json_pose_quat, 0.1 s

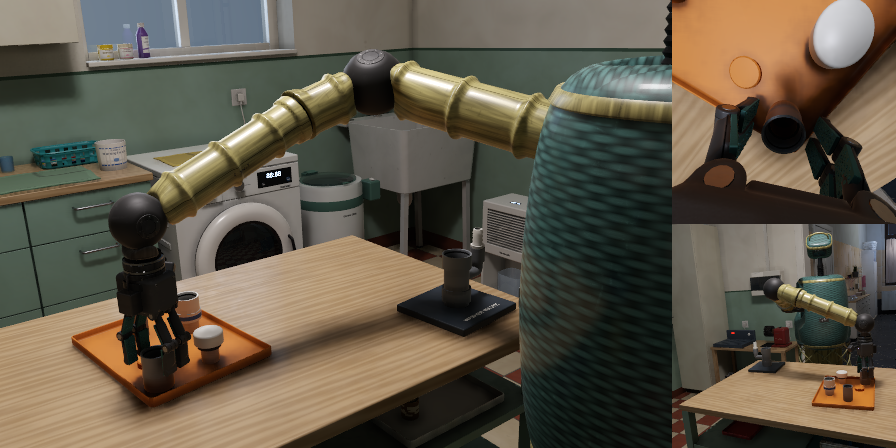R 757 149 58, 1 0 -100, -100 -8 -1, 73. Base. Camera -33 770 561, 54 -79 -29, -83 -55 -4
{"arm": {"position": [0.757, 0.149, 0.058], "rotation": [0.001, -0.734, 0.679, -0.002], "gripper": 0.073}, "base": [0.000, 0.000, 0.000]}

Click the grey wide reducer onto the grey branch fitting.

{"arm": {"position": [0.757, 0.149, 0.056], "rotation": [0.002, -0.734, 0.679, -0.003], "gripper": 0.033}}
